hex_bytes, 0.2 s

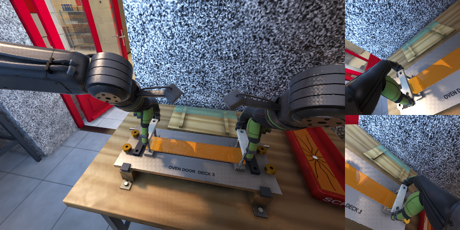R 199 284 267, 0 100 1, 19 -1 98, 87, tips 15 -2 125, 23 99 126, 6 99 125, -10 42 56, -22 42 51. L -67 286 320, 0 100 -1, -19 -1 -98, 87, tips 15 4 125, 24 -98 126, 6 -98 125, -10 -43 56, -22 -42 51. Base. Camera 430, 0 59 80, 100 0 0

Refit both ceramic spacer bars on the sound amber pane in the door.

7FF80182E8008008003EE8008008008008008008008008008008008008008008008017FF82E8008008003F1800800800800800800800800800800800800800800800800800800
